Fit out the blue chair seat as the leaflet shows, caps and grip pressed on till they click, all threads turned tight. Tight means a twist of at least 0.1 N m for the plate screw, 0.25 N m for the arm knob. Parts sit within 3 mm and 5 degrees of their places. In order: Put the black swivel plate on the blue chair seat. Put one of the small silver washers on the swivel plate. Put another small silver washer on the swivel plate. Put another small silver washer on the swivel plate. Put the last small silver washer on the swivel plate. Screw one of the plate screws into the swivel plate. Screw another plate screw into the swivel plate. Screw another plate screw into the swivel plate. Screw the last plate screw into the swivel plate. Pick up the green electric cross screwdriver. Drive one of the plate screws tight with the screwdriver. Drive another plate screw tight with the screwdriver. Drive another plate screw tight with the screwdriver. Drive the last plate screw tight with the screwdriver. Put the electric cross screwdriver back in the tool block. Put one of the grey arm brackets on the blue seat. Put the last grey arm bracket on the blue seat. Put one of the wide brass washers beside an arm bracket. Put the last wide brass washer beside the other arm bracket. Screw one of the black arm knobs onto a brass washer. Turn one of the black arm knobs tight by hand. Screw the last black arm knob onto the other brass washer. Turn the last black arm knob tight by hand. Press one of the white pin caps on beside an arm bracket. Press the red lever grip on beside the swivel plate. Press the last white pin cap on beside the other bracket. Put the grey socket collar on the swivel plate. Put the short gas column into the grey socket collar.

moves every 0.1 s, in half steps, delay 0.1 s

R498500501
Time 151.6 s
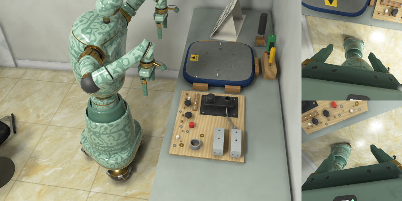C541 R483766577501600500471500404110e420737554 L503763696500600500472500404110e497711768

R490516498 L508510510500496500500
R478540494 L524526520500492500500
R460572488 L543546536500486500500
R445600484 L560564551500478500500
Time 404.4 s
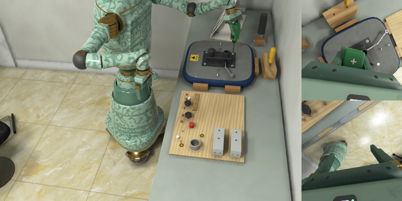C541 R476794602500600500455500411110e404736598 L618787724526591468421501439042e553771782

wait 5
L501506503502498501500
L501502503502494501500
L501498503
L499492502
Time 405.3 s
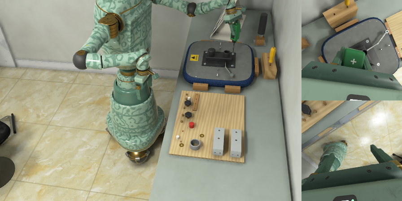C541 R476794602500600500455500411110e404736598 L618787724526591468422500437042e553771781

L499482502
L499470504503498499500
L500462511500496500500
L507458524499492502500
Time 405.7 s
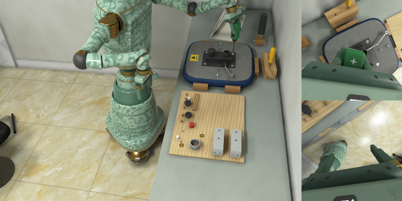C541 R476794602500600500455500411110e404736598 L618784725527591470423501436042e554769781

L520470564501482504500
L534484603502472505500
L539500624504468508500
L539510626504466508500e497492545
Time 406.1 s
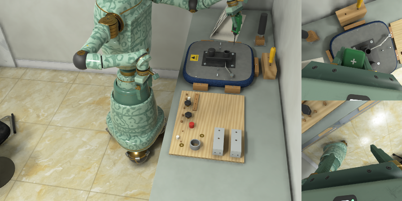C541 R476794602500600500455500411110e404736598 L624779740528593474434499425042e556764790

L532512602502470505500
L523510574503478503500
L511504540
L504500514501496498500
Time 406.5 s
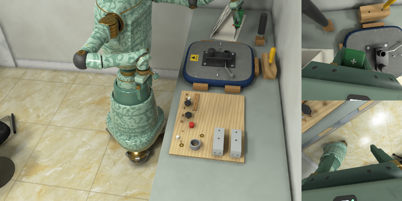C541 R476794602500600500455500411110e404736598 L630781759528594481448498415042e555763795

hold
L498496499500500500500
hold
hold
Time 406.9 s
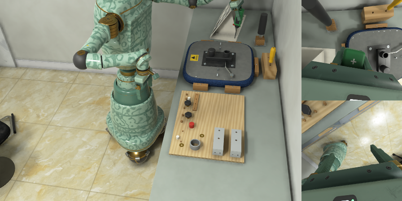C541 R476794602500600500455500411110e404736598 L630782761529594482449499414042e555763796

hold
B502500494
B504499482
B507497469
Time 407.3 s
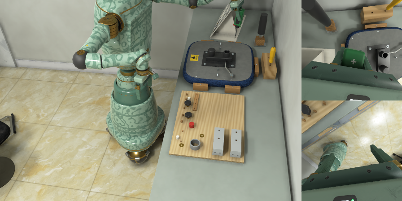C541 R474794601500600500453500412110e402736598 L631781756529594481447499415042e557763793

B511496457
B513496447
B515495437
B517495429
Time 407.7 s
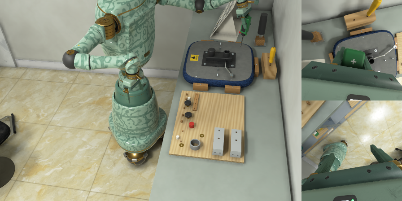C541 R460794595500600500442500418110e391736600 L636782729526594478437499422042e565763778

B518494425
B519494422
B519493421
B519494423
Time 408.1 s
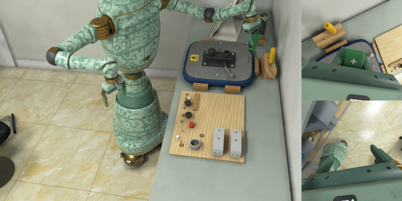C541 R435794588500600500425500433110e369736609 L636782679520594473421499438042e577763744

B517494427
B516494433
B514495441
B512496451
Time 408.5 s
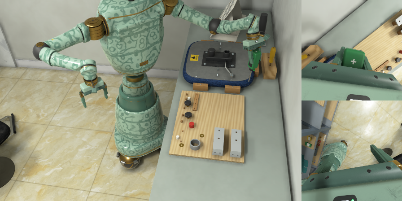C541 R407794587500600500412500452110e345736625 L624781631514594469409499458042e582763702

B509497462
B507498474
B504500487
hold
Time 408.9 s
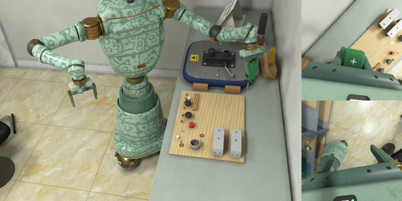C541 R397794588500600500409500460110e339736630 L617781614511594468406499465042e581763689

hold
hold
hold
hold
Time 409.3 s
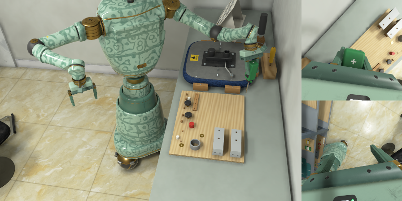C541 R398794588500600500409500460110e339736631 L617781614511594468406499465042e581763689

hold
hold
L493496528500494500500
L488496560502488499500
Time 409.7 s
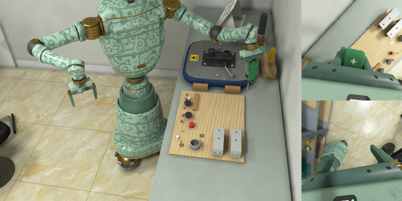C541 R398794588500600500409500460110e339736631 L617781614511594468406499465042e581763689

L488494596503480501500
L488494621503474501500
L493496634503470501500
L501496638503468501500e521476641
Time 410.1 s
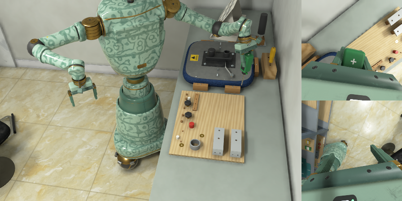C541 R398794588500600500409500460110e339736631 L615781639517594471415500448042e587766715

L513494636504466501500e511464636
L523494634504464501500e498468624
L538492629502464499500e484486604
L552492626501462497500e475508579
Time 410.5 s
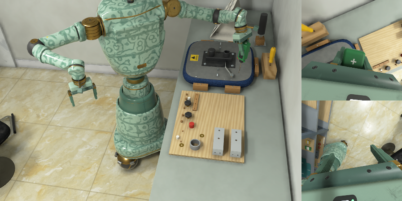C541 R398794588500600500409500460110e339736631 L619781666523594477430500428042e587761740

L568492622502462495500e475520554
L578494614502462495500e478524533
L591494605501462496500e486520514
L601496595499462496500
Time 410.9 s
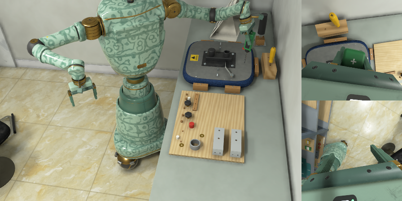C541 R398794588500600500409500460110e339736631 L633780687530594483449501414042e583765747

L608494586498464494500
L613494576497466492500
L616494567497470492500
L611498555497472492500e527458473
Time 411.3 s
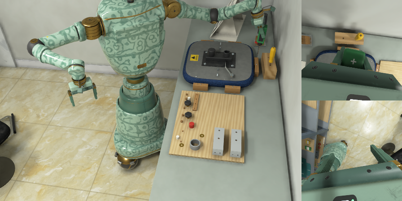C541 R398794588500600500409500460110e339736631 L656779703536593489472500404042e584765746

L587508541498480494500
L554518527500488494500
L526514514501494496500
hold
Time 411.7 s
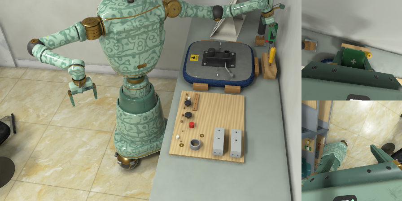C541 R398794588500600500409500460110e339736631 L672783711541591493484500401042e588758741

hold
hold
L499508498
L498520494
L499524496
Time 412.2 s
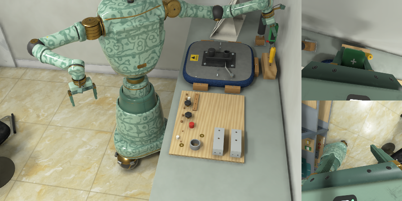C541 R398794588500600500409500460110e339736631 L673783711541591493484500401042e588759741

L500516500
L498506501
hold
hold
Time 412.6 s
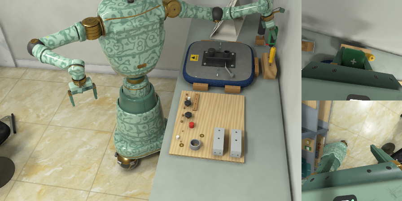C541 R398794588500600500409500460110e339736631 L673788710541591493484500401042e587761741

hold
L498520501
L498544501
L501554502
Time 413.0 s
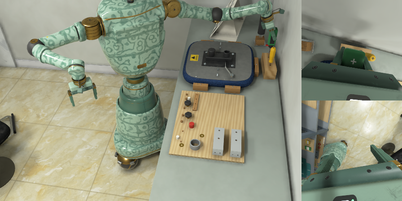C541 R398794588500600500409500460110e339736631 L672793710541591493484500401042e586763741

L501550502
L498538501
L498526501
L498512501
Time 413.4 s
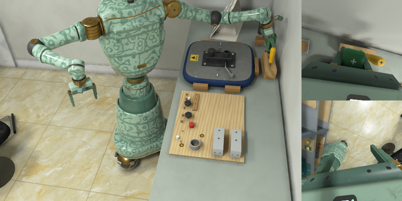C541 R398794588500600500409500460110e339736631 L673802710541591493484500401042e585767741

L498502501
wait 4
L500494500
hold
hold
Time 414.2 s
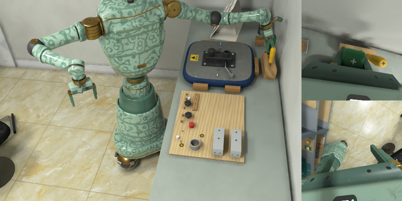C541 R398794588500600500409500460110e339736631 L673802710541591493484500401042e585767741

hold
L498498501500500500528
hold
hold
hold
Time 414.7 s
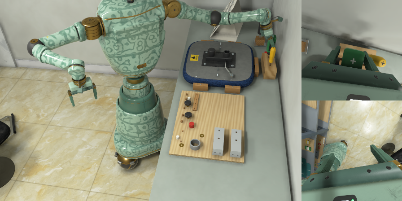C541 R397794588500600500409500460110e339736631 L672802710541591493484500401070e585767741

L500488500
L500464500
L490432497500502500500
L473406495503506501500
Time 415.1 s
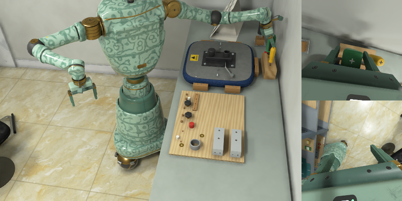C541 R398794588500600500409500460110e339736631 L673799710541591493484500401070e585766741

L444406486508516504500
L412426474513528506500
L387458464518538508500
L377488455518542508500
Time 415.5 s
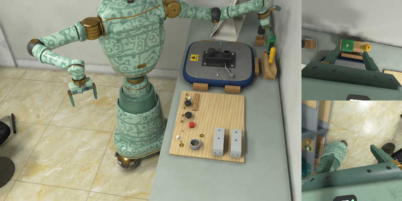C541 R398794588500600500409500460110e339736631 L659779706538592494470506405070e584764745

L377514449519546510500
L382530443519546510500
L387538435517548513500e498480524
L391544427516548514500
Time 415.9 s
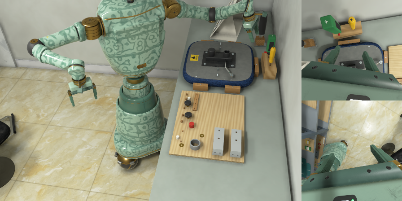C541 R398794589500600500409500460110e339736631 L636782697533594495444515418070e582766750

L395546421515550512500
L400548413515550512500e522474473
L410546409513550512500e527478450
L420546408511548513500e522500432
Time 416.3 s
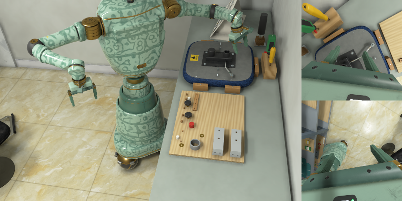C541 R397794589500600500409500460110e339736631 L614791680524597497419519445070e585760749

L427546403509548512500e509540412
L431546393507550512500e495568391
L437546385507552512500e484572378
L444544380507550512500e474560375
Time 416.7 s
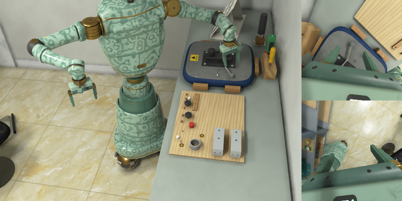C541 R398794589500600500409500460110e339736631 L599801660515599498404515478070e587766731

L452542379506548511500e468542376
L460542378505548509500
L466542376503548509500
L475540377502544510500
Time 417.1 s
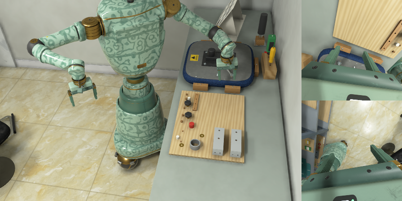C541 R398794589500600500409500460110e339736631 L588811632506600500402506518070e577777698

L479536389501538508500
L486526416499530504500
L492516443499520503500
L497508474498510501500
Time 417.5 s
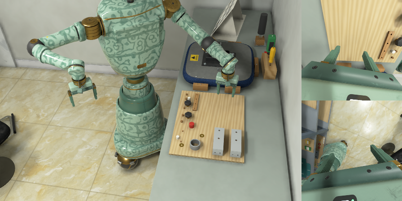C541 R397794588500600500409500460110e339736631 L585817611500600501409500542070e567776679

hold
hold
hold
hold
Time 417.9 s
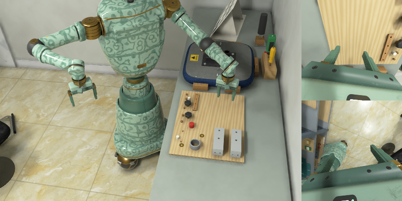C541 R398794588500600500409500460110e339736631 L584818609500600500410500544070e567775678

hold
L501500502
hold
hold
L500500500
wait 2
B501499500
B503497501
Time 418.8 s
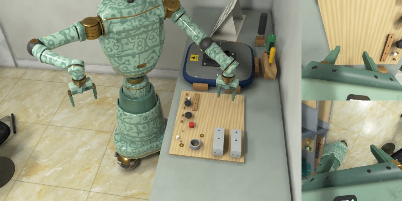C541 R397794588500600500409500460110e339736631 L585818609500600500410500544070e567776678

B505495502
B507493503
B510491504
B512489505
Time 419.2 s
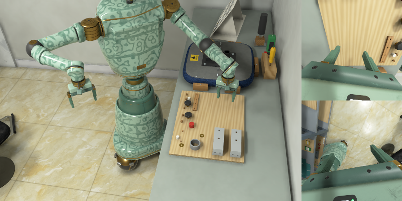C541 R397794584500600500409500459110e338736626 L584818607500600500410500544070e566776675

B514488506
B516486507
B518484508
B520482508
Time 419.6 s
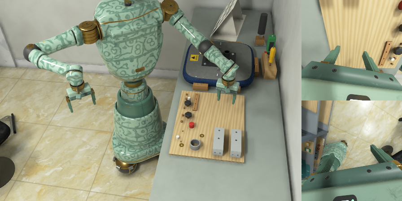C541 R397794576500600500410500457110e338736618 L584818602500600500409500542070e564776671

B521480509
B523479510
B525478510
B526477510
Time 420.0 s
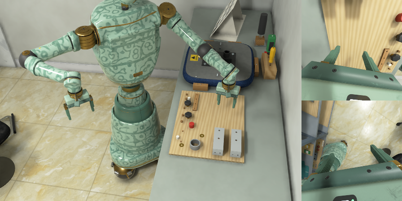C541 R397794563500600500411500455110e336736604 L583818593500600500408500539070e561776662

B527475511
B528474512
B529474512
B530474513
